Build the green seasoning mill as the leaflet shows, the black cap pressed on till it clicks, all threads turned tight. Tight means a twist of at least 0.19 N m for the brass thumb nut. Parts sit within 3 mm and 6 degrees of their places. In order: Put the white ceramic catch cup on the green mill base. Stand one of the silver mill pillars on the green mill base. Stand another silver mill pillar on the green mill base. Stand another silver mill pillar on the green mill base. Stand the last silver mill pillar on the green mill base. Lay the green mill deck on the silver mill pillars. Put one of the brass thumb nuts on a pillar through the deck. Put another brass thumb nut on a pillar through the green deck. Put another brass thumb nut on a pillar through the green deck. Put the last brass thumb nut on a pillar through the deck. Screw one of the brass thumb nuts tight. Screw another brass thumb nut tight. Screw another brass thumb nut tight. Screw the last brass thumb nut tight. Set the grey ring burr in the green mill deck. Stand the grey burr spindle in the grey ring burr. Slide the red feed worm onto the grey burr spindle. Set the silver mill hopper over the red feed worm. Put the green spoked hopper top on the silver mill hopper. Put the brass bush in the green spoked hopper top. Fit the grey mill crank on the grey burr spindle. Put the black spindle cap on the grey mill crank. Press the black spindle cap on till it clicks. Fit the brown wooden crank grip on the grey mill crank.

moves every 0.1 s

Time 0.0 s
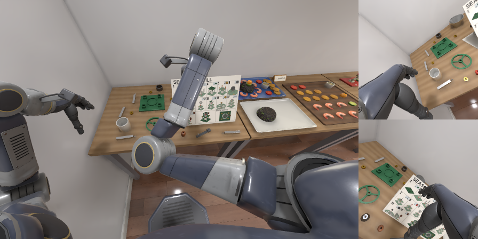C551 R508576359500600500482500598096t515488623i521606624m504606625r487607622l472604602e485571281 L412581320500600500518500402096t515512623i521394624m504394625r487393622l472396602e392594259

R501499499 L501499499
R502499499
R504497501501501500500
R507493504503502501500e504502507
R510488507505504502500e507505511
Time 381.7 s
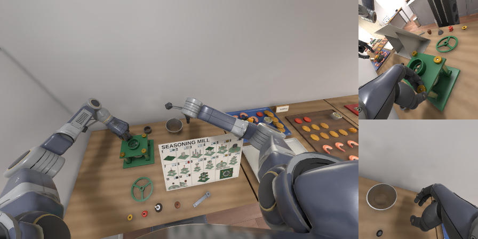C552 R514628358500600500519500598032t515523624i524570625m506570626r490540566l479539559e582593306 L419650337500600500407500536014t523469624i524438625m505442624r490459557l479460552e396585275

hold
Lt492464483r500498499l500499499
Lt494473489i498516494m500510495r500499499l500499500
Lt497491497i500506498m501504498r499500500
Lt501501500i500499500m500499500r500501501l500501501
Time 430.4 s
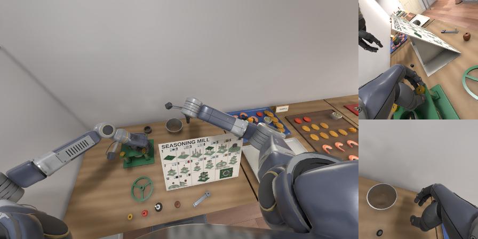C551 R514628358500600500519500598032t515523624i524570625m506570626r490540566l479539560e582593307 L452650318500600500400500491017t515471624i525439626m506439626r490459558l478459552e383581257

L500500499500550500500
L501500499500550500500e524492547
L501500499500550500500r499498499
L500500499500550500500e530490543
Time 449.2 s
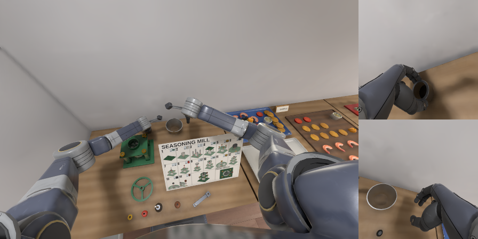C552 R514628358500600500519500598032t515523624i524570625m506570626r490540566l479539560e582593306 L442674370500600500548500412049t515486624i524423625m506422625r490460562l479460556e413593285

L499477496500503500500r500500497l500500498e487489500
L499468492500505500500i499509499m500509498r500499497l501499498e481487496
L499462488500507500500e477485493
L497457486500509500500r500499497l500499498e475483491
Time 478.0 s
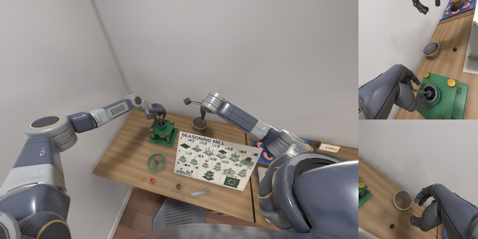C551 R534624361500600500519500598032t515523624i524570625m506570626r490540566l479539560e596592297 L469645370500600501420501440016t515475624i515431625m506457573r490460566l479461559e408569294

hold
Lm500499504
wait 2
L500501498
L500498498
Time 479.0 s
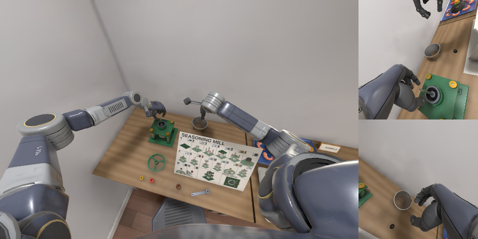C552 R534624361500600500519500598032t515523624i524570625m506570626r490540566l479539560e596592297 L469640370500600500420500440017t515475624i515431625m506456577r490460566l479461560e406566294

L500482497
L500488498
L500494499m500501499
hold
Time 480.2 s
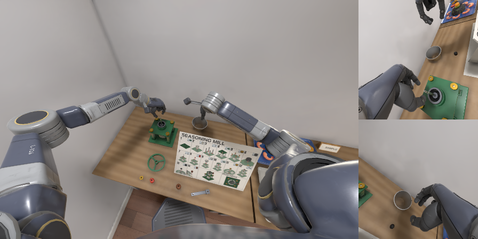C552 R534624361500600500519500598032t515523624i524570625m506570626r490540566l479539560e596592297 L469634370500600500420500440016t515475624i515431625m506457574r490460566l479461560e405563294

L500500498
Lt500504501i500495501m500500504
Lt500515502i500485502m499496521
Lt500527501i503472501m498473543
Lt500531498i507470498m498449545
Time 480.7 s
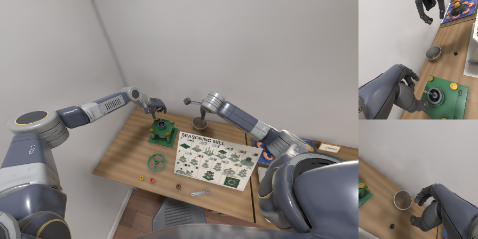C552 R534624361500600500519500598032t515523624i524570625m506570626r490540566l479539560e596592297 L469634370500600500420500440039t515488626i516416627m505453597r490460566l479461560e405563294

Lt500524497i505480497m499447529
Li506489498m502460509
Lm502480500
hold
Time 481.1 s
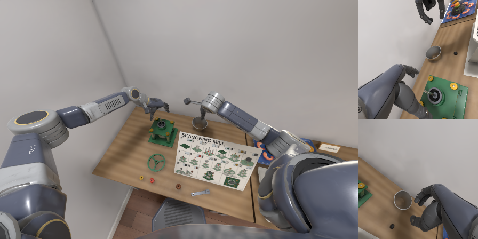C552 R534624361500600500519500598032t515523624i524570625m506570626r490540566l479539560e596592297 L469634370500600500420500440096t515512623i524394624m506395625r490460566l479461560e405563294

L500499498t500496501i500507501m501505500
L499499493500501500500t500489501i500516501m500512500e498497499
L498498486500503500500t500485501i500515501m500512500e494496497
L496498475500507500500t500487500i500512500m500512500e487498491
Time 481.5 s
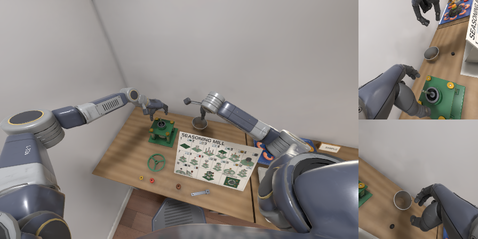C552 R534624361500600500519500598032t515523624i524570625m506570626r490540566l479539560e596592297 L469634366500600500418500443077t515500624i524410625m506406625r490460566l479461560e403562292

L495499465500510500500t500488500i500512500m500512500
L494499457500512500500t500487500i500512500m500512500
L494499452500513500500t500486500i500512500m500512500e477502478
L494499451500514500500t500489500i500505500m500511500e479501478
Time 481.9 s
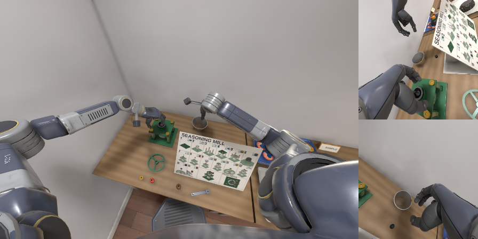C552 R534624361500600500519500598032t515523624i524570625m506570626r490540566l479539560e596592297 L467634347500600501409500459047t515485624i524424626m506421625r490460566l479461560e394562284

L494499451500514500500t500497500i500505500m500505500e481501478
L494500450499514500500t500498500i500502500m500504500e482502477
L494500450499514500500t500501500m500501500r500499500e483500477
L494502451499514500500t500497500i500502500m500503500r500499498l500500498e486503478
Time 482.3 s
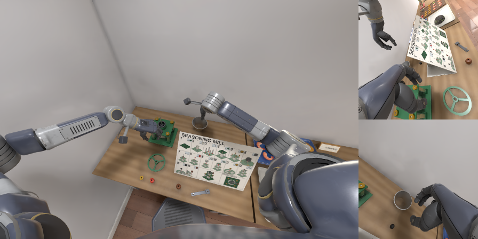C552 R534624361500600500519500598032t515523624i524570625m506570626r490540566l479539560e596592297 L464634326500600501402500479041t515482624i524426626m506426625r491460566l479461560e385562273

L494506453499514500500t500499500i500501500m500501500r499500500l501500500e488505479
L495514459500514500500t500496500i500502500m500502500r500500499l500500499e492509483
L496523465500514500500t500499500i500499500m501500500r500500502l500500501e496515487
L497532470499514500500r500500501e500519492
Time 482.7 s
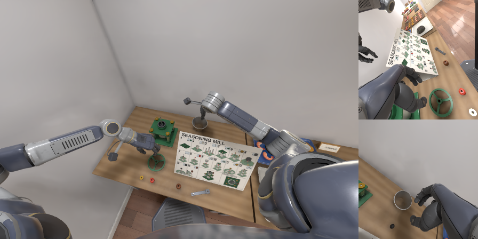C551 R534624362500600500519500598032t515523624i524570625m506570626r490540566l479539560e596592298 L463640311500600501400500498037t515479624i524428625m506427625r490460565l479461559e381565265

L497540474499514500500m500499500
L497544476500514501500
L497545475500514501500e507525497
L497544475500514500500e508523498
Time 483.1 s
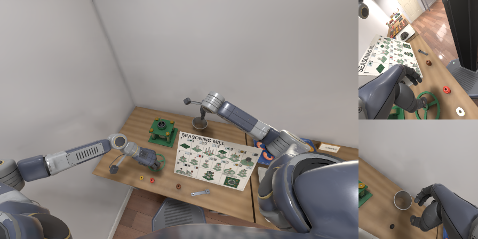C551 R534624362500600500519500598032t515523624i524570625m506570626r490540566l479539560e596592297 L461662298500600500402500522038t515480624i524427626m506426625r490460566l478461559e383576262

L497543475500514500500e509523499
L497540477500513500500e510521500
L498534481500511500500
L499524487500508500500
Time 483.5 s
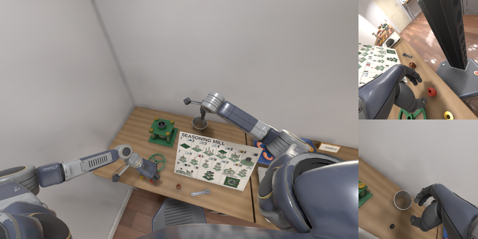C551 R534624362500600500519500598032t515523624i524570625m506570626r490540566l479539560e596592298 L460678290500600500408500540038t515480624i524427626m506426625r490460566l478461559e387586262

L499515491500505500500
L500507495
hold
hold
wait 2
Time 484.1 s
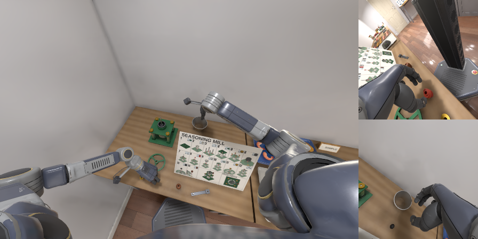C551 R534624362500600500519500598032t515523624i524570625m506570626r490540566l479539560e596592298 L460681288500600500409500542038t515480624i524427626m506426625r490460566l478461559e389588261

hold
L500499500
L500499501
hold
L500500499
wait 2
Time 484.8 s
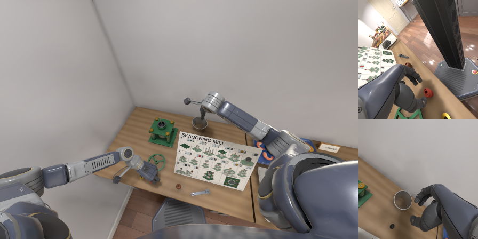C551 R534624362500600500519500598032t515523624i524570625m506570626r490540566l479539560e596592298 L460681289500600500409500542038t515480624i524427626m506426625r490460566l478461559e389588262

L500503499
L500507498
L500512498
L500516499
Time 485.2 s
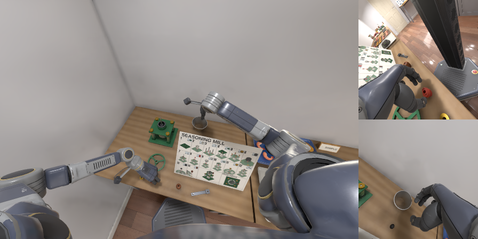C551 R534624362500600500519500598032t515523624i524570625m506570626r490540566l479539560e596592298 L460683288500600500409500542038t515480624i524427626m506426625r490460566l478461559e390590261

L500517499
L500515499e506507503
L500510499501500501500e504503504
L500505499
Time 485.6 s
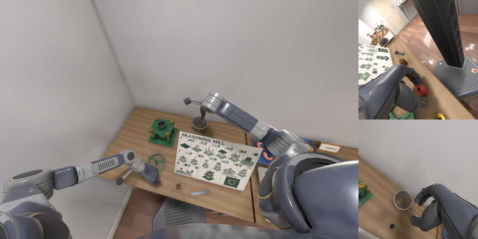C551 R534624362500600500519500598032t515523624i524570625m506570626r490540566l479539560e596592298 L460690288500600500409500542038t515480624i524427626m506426625r490460566l478461559e392593262

L500502498
hold
hold
hold
Lt500495500i500505500m500505500
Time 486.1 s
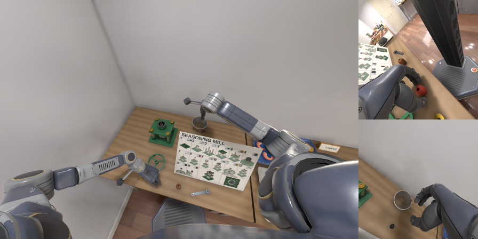C551 R534624362500600500519500598032t515523624i524570625m506570626r490540566l479539560e596592298 L460691288499600500409499542038t515480624i524427626m506426625r490460566l478461559e393594262

hold
Lt500495500i500506500m500505500
Lt500496500i500506500m500505500
Lt500496500i500506500m500505500
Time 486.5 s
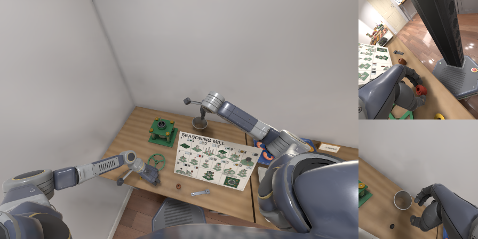C551 R534624362500600500519500598032t515523624i524570625m506570626r490540566l479539560e596592298 L460691288499600500409499542026t515474624i524433626m506432625r490460566l478461559e393594262

Lt500496500i500506500m500505500
Lt500496500i500506500m500505500
Lt500496500i500506500m500505500
Lt500501500i500501500m500505500
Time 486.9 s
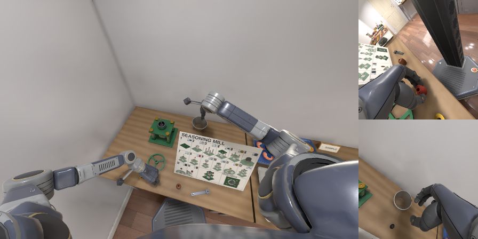C551 R534624362500600500519500598032t515523624i524570625m506570626r490540566l479539560e596592298 L460691288499600500409499542018t515471625i524439626m506438626r490460566l478461559e393594262

Lt500495499i499503499m500501499
Lt501489497i499504498m500503498r500500498l501500498
Lt501485496i499506498m500504498r500500497
L500497500t501489497i499505498m500504498l501499497
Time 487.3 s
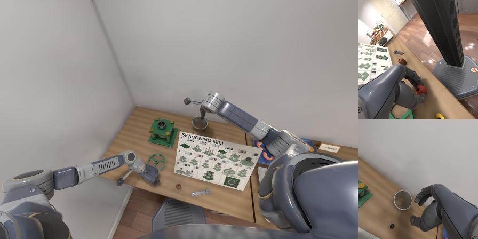C551 R534624362500600500519500598032t515523624i524570625m506570626r490540566l479539560e596592298 L460691288499600500409499542016t515470624i524440626m506438625r490460564l479461558e393594262

L500493500t501489497i499506498m500505498r500500497
L501487503500499500500i499507498r500500497l501500498
L502481509500496500500t501489497l500500498
L503476518500492500500t501488497m500506498r500500497l500500498
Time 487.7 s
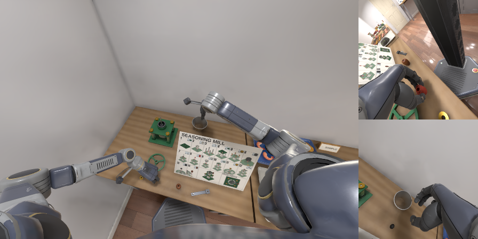C551 R534624362500600500519500598032t515523624i524570625m506570626r490540566l479539560e596592298 L460686291499600500408499540016t515470624i524440626m506439625r490460561l479460555e391591262

L504472527500487500500l500500498e496487508
L505471534500484500500r500499497l500499498e497486511
L505472539500483500500l500499498e499488511
L506472540500482500500e501489512
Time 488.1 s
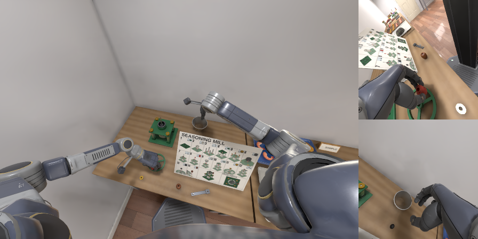C551 R534624362500600500519500598032t515523624i524570625m506570626r490540566l479539560e596592298 L462675303499600500402499522016t515470624i524440626m507439625r490460558l479460553e389585266

L506471540500482500500r500499498l500499498e502487514
L505471540500482500500e502486515
L505472541501481500500e503485516
L506472541501481500500r499498499e505484518
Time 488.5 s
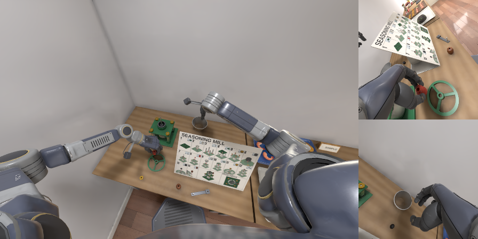C551 R534624361500600500519500598032t515523624i524570625m506570626r490540566l479539560e596592297 L464663321499600499400499494016t515470624i524440626m507439625r490459556l478459551e390579272

L506472540500482500500e507483519
L506472540500482500500e508481520
L506471541501482500500e509481519
L506471540501482500500e511479520
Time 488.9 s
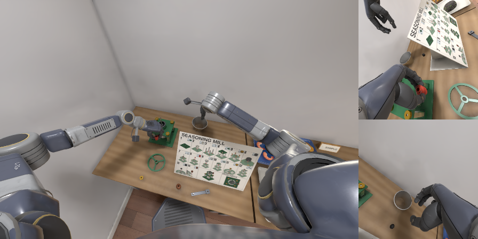C552 R534624361500600500519500598032t515523624i524570625m506570626r490540566l479539560e596592297 L467649342499600499407499464016t515470624i524440626m507439625r490457556l478458551e393571281

L505472540500481500500e514477521
L505472540500481500500e516477521
L506472539501482500500e518479520
L506477535501484500500e517483516
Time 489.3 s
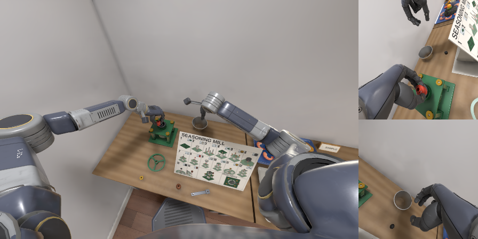C552 R534624361500600500519500598032t515523624i524570625m506570626r490540566l479539560e596592297 L469637360499600499421499439016t515470624i524440626m507439625r490457556l478458551e400560290

L504483528500487500500e516487513
L502491518500491500500t502487497e512493509
L501497509501495500500
L500501503
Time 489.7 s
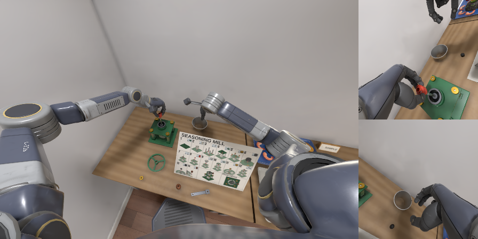C552 R534625361500600500519500598032t515523624i524570625m506570626r490540566l479539560e596592297 L470632369500600499430499428015t515470625i524440626m507439625r490457556l478458551e405557294

hold
hold
hold
Lt502487496
Li498507498m499506497
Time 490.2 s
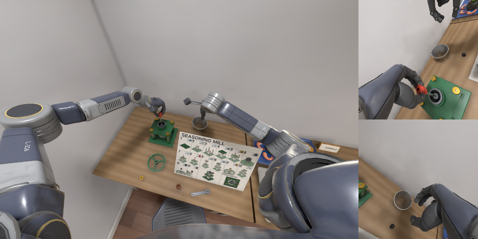C552 R534624361500600500519500598032t515523624i524570625m506570626r490540566l479539560e596592297 L470633370500600500430499428015t516470625i524440626m507439625r490457556l478458551e405557294

L500499497
Lt501487496i498508497
Lt501486496
hold
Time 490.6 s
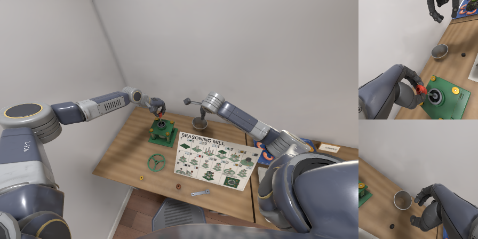C552 R534624361500600500519500598032t515523624i524570625m506570626r490540566l479539560e596592297 L470633370500600499430499428015t516470624i524440626m506439625r490457556l478458551e405557294

Lm500506498
hold
L499500498500499500500
hold
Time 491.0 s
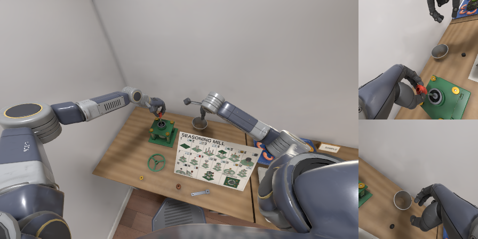C552 R534624361500600500519500598032t515523624i524570625m506570626r490540566l479539560e596592297 L470633369500600499431499428015t516470624i524440625m506439625r490457556l478458551e405557294

L499502498
L499504498
L499507498501501500500
L499508499501503500500t500485495
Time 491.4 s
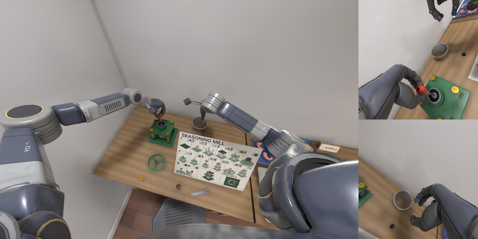C552 R534624361500600500519500598032t515523624i524570625m506570626r490540566l479539560e596592297 L470635369500600500431500428015t516470624i524440625m506439625r490457556l478458551e405558294

L499507499500511500500
L500505498500519500500
L500504498500524500500
L500503498500525500500e516516507
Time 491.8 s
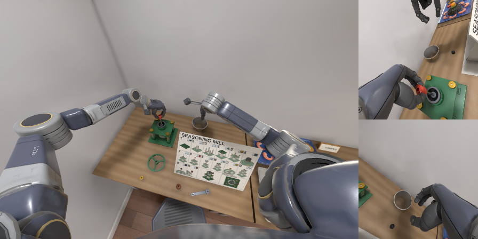C552 R534624361500600500519500598032t515523624i524570625m506570626r490540566l479539560e596592297 L469637369499600500418500443015t515469624i524440625m506439625r490457556l478458551e407567294

L501502498500522500500
L500501499500516500500
L500499498500508500500
L500499498
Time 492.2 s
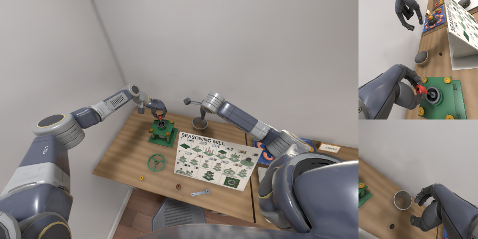C552 R534624361500600500519500598032t515523624i524570625m506570626r490540566l479539560e596592297 L469638369500600500405500469015t515469624i524440625m506439625r490457556l478458551e412570296

hold
hold
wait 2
L499499499
L499499499
